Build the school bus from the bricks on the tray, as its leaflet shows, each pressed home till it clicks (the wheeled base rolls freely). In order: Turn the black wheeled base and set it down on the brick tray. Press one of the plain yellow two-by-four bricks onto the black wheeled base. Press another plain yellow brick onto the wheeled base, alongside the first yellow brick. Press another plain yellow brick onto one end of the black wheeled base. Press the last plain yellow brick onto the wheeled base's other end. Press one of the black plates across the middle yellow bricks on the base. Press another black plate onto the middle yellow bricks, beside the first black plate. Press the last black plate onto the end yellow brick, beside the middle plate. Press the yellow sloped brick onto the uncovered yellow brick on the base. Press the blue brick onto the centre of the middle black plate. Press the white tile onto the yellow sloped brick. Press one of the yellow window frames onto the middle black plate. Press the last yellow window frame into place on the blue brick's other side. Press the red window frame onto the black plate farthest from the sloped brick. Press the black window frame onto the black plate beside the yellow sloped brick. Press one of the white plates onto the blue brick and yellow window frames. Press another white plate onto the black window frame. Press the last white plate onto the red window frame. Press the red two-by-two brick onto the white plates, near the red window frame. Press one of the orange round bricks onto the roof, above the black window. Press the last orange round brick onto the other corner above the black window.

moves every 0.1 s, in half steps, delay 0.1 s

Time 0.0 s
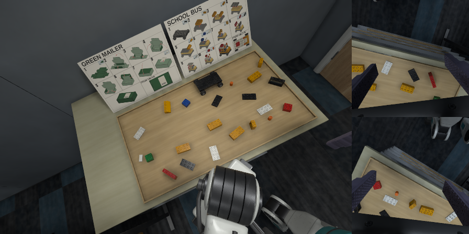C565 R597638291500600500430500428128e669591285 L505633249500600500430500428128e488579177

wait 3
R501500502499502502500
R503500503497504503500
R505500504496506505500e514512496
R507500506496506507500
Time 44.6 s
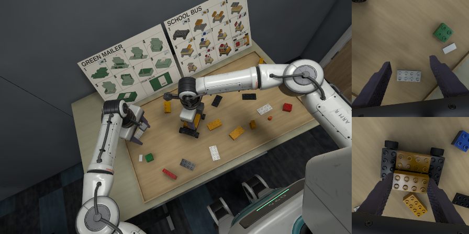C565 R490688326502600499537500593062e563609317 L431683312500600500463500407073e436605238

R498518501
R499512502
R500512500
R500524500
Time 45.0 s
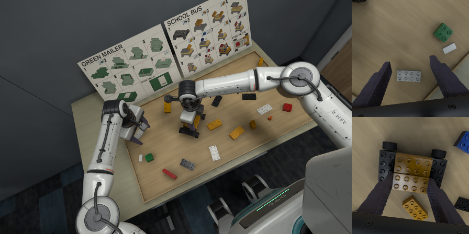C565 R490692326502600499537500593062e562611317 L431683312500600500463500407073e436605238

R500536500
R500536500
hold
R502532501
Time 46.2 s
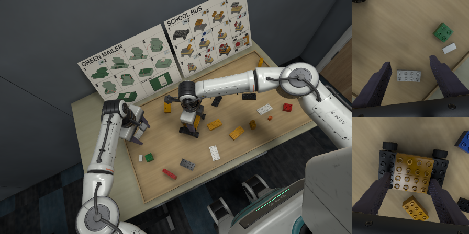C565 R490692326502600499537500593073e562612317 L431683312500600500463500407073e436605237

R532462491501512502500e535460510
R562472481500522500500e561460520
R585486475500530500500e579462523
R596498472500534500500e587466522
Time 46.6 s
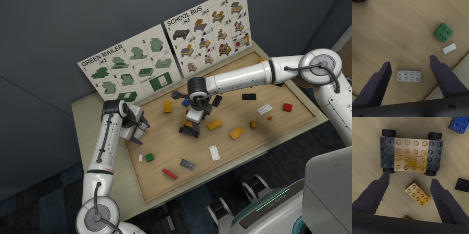C565 R499685323500600500548500588078e570604320 L431683312500600500463500407073e436605237

R599506469498534499500e589470516
R599510469498534499500
R598514471499534498500
R594516471499534498500
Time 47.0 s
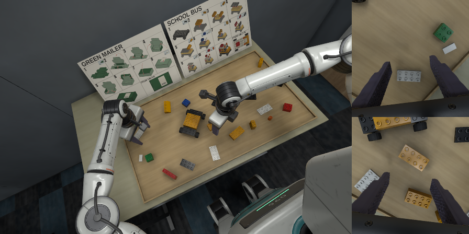C565 R521686316499600501569500572078e590597323 L431683312500600500463500407073e436605238

R571512477499526498500
R546508486499516498500
R523504494
hold
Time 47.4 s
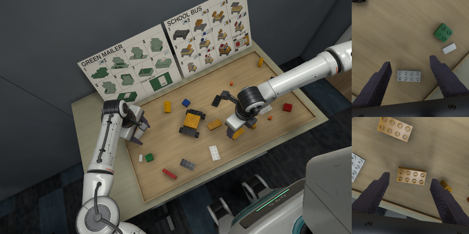C565 R534689312500600500581500559078e604595324 L431683312500600500463500407073e436605237

hold
R500502500500500500500
hold
R500500500
R500502500
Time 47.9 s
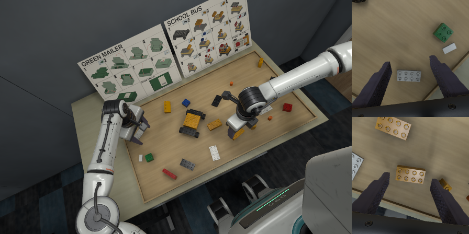C565 R535689312500600500581500559078e604595324 L431683312500600500463500407073e436605237

R500516500
R500534500
R500546500
R500548500500502500491
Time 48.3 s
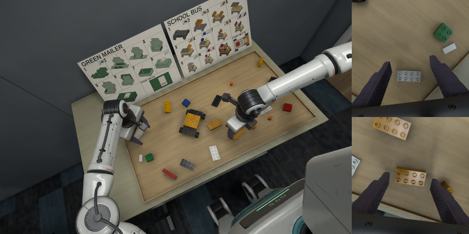C565 R535694312500600500581500559078e603597324 L431683312500600500463500407073e436605237

R500538500
R498522499
R500510500
hold
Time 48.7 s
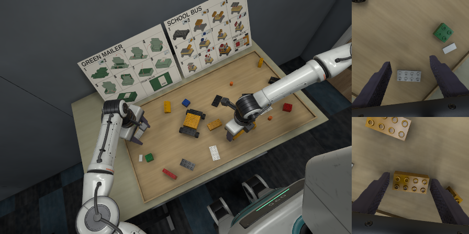C565 R535701312500600500581500558071e601601326 L431683312500600500463500407073e436605237

hold
R500500500500498500460
R500500500500498500460
R500500500500500500490
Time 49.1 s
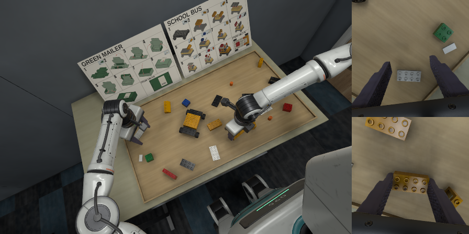C565 R535701312500600500581500559062e601601326 L431683312500600500463500407073e436605238

R500500500500502500490
R500496500500500500490
R500478500
R499458502500498500500
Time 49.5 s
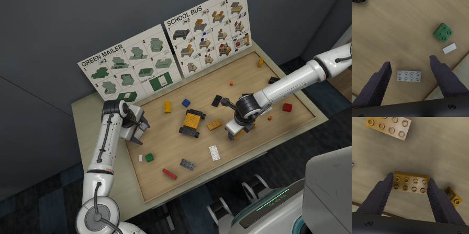C565 R535700312500600500581500559062e601601326 L431683312500600500463500407073e436605238

R490446505500488500500e505474489
R483444509500476500500
R475460514500468500500
R472480517500464500500
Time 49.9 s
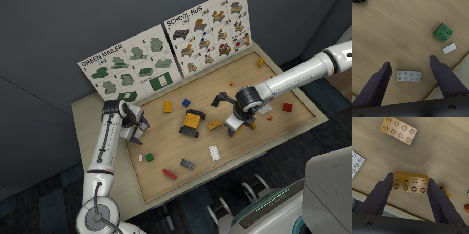C565 R532689313500600500573500569062e603596324 L431683312500600500463500407073e436606237

R472492517500462500500
R473494515500462500500
R473494515500464500500
R472492517500464500500
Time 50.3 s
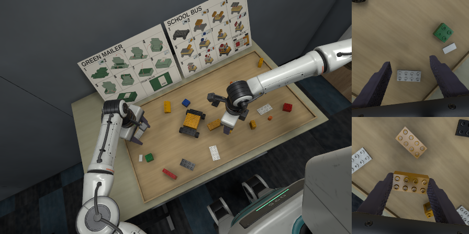C565 R526686317500600500550500587062e598598325 L431683312500600500463500407073e436606237

R472492517500462500500
R472494517502462501500
R472494517502462501500
R472494517500462500500
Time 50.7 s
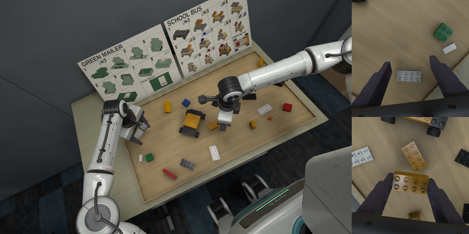C565 R520685321500600500523500597062e593600325 L431683312500600500463500407073e436606237

R472494517499462502500
R473494515499462502500e478504498
R473496515500462500500
R472498517502464501500
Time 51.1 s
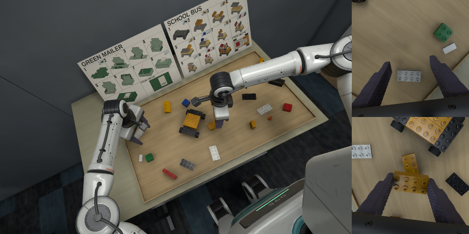C565 R514683324500600500493500600062e588602325 L431683312500600500463500407073e436606237

R472500517502464501500
R472498517500462500500
R472500517500462500500
R472500517500462500500
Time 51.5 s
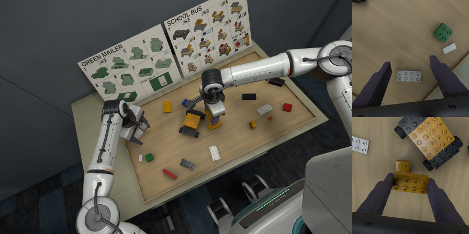C565 R507683328500600500465500594062e582605324 L431683312500600500463500407073e436606237

R473500515500462500500
R472500517502462501500
R474502517502462501500
R473502515499462502500
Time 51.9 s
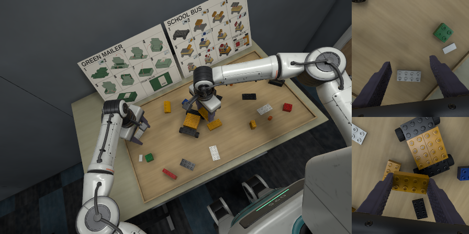C565 R501683332501600500439500579062e576608323 L431683312500600500463500407073e436606237

R472502517499462502500
R472502517500464500500
R473500515502464501500
R475500515502466501500
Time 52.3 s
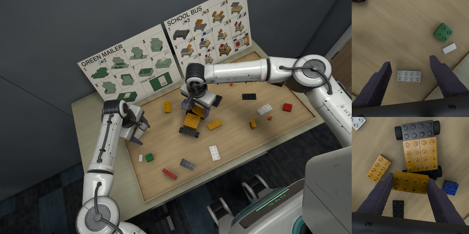C565 R495684335500600499419501559062e569611321 L431683312500600500463500407073e436606237

R480502513500470500500
R483502509500476500500
R488500507502484501500
R493500504502492501500
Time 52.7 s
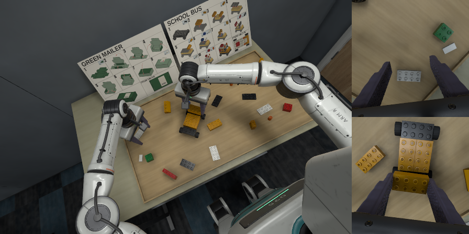C565 R491684338500600500409500540062e564614319 L431683312500600500463500407073e436606237

R497500503500496500500
hold
hold
hold
R501510502
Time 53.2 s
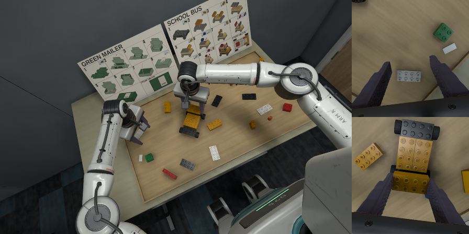C565 R490684338500600500407500538062e562614318 L431683312500600500463500407073e436606237

R501520504
R501528502
R502528501
R500524500
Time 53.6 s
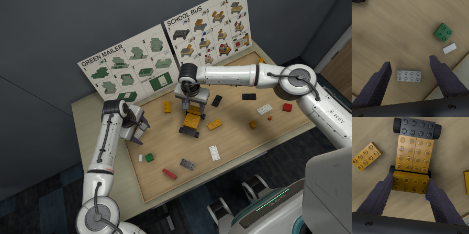C565 R490688339500600500407500538062e562616319 L431683312500600500463500407073e436606237

R498518499
R499512498
R501510498
hold
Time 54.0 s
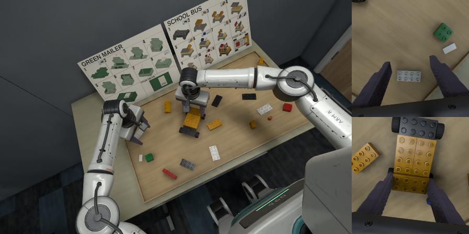C565 R490692338500600500407500538062e562618319 L431683312500600500463500407073e436606237

hold
hold
R500522500
R500536500
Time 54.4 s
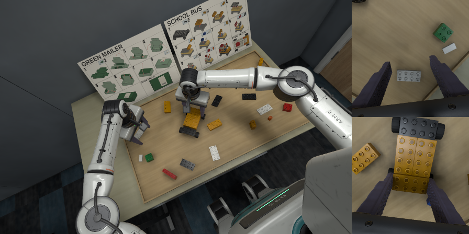C565 R490692338500600500407500538062e562618319 L431683312500600500463500407073e436606237

R501538498
hold
hold
hold
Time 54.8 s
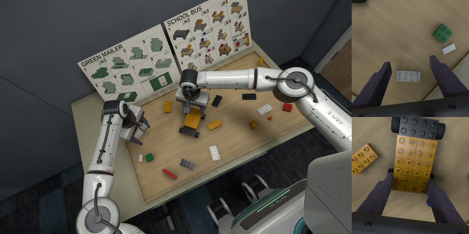C565 R490693338500600500407500538062e562619319 L431683312500600501463500407073e436606238

hold
hold
hold
hold
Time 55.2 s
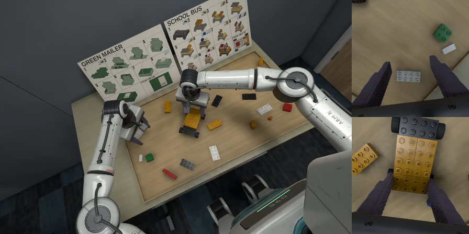C565 R490693338500600500407500538062e562619319 L431683312500600500463500407073e436606238

hold
hold
hold
hold
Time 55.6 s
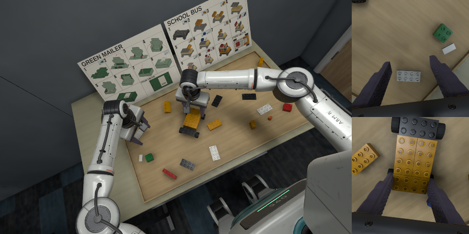C565 R490693338500600500407500538062e562619319 L431683312500600501463500407073e436606237

hold
R500532500500500500500
hold
hold
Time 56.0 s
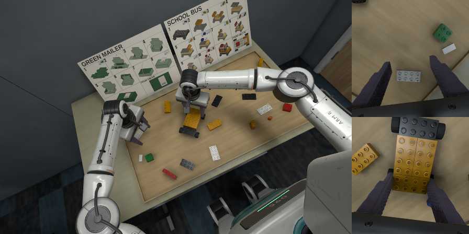C565 R490693338500600501407500538062e562619319 L431683312500600501463500407073e436606237

hold
hold
hold
hold
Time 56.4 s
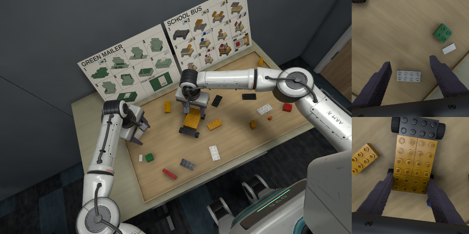C565 R490693338500600501407500538062e562619319 L431683312500600501463500407073e436606237

hold
hold
hold
hold
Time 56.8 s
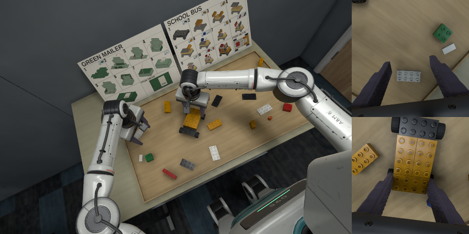C565 R490693338500600501407500538062e562619319 L431683312500600501463500407073e436606237

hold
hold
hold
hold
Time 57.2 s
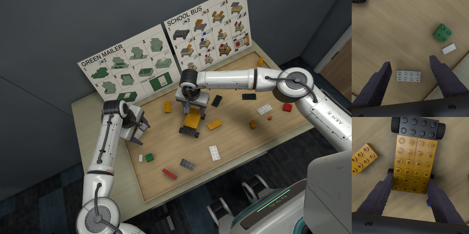C565 R490693338500600501407500538062e562619319 L431683312500600501463500407073e436606237

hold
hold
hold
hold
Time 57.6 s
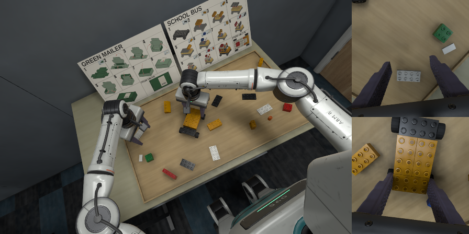C565 R490693338500600501407500538062e562619319 L431683312500600501463500407073e436606237

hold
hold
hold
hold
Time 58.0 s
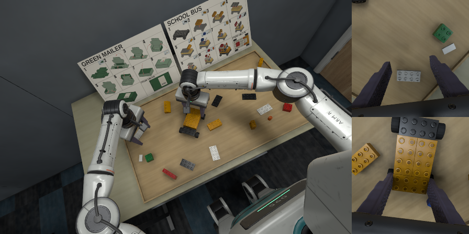C565 R490693338500600501407500538062e562619319 L431683312500600501463500407073e436606237

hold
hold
R502516501500500500510
R502502501
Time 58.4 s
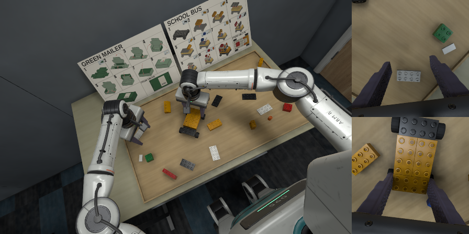C565 R490693338500600501407500538062e562619319 L431683312500600501463500407073e436606237

R500500500
R500500500
hold
hold
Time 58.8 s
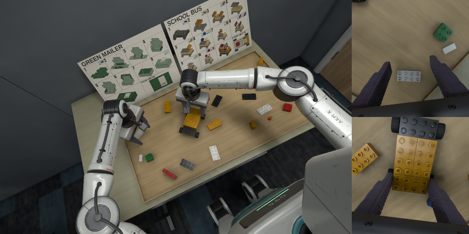C565 R490693338500600501407500538072e563618319 L431683312500600500463500407073e436606237

R500500500
R500496500 L504502499500500500505
R500478500 L522502502500506500500
R506460502498500499506 L544502507500512500500
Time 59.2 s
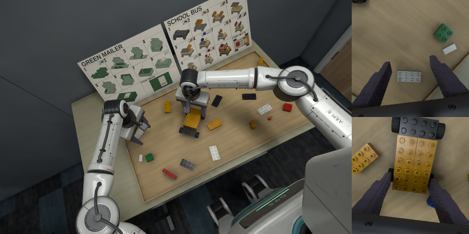C565 R490692338500600501407500538072e563618319 L432683312500600500462500407073e436605237

R533460510498496499500e528470512 L574502511500520500500
R561474518500492500500 L595502516500526500500
R584486525500490500500 L606502517500530500500e528486527
R595498526498488499500 L606504517500530500500
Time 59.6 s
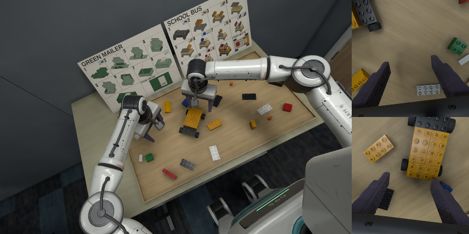C565 R500685341500600500406500534078e570613322 L450684315500600500447500415078e439604240

R596504526498488499500 L604504514500528500500
R598506529500488500500 L604504514500528500500
R598508529501488498500 L604504516501530498500e543494538
R598508527499488498500 L606502517501530498500
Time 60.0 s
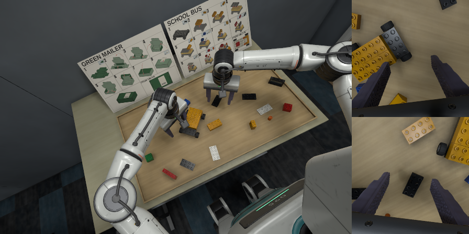C565 R521685347499600500403499525078e592611328 L473684318499600500429500429078e447602248

R598510529499488498500 L604502516500528500500
R598510529500488500500 L604504514498528499500
R596510528500488500500e580500490 L604504516500528500500
R590508527501490498500e570502487 L598504514501528498500
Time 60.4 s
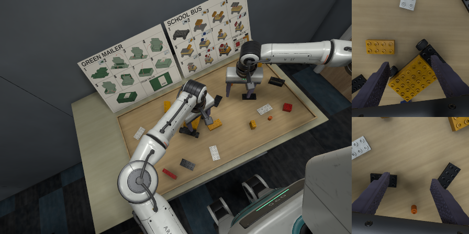C565 R543687354499600500401499515078e612613329 L497685321499600500415499447078e458603257

R570506518499492498500e553508489 L574502511501522498500
R544504513498494499500 L550502508501514498500
R521502506 L524502503
hold
